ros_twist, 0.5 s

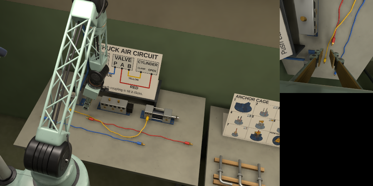R 594 73 107, 1 29 -96, -100 3 0, 30. Base. Camera -427 -402 1563, 63 9 -77, 21 -98 5

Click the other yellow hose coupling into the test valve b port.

twist: {linear: {x: -0.001, y: 0.140, z: -0.036}, angular: {x: 0.05, y: 0.02, z: 0.56}}
gripper: {position: 0.030}
cmd_vel: {linear: {x: 0.000, y: 0.000}, angular: {z: 0.000}}
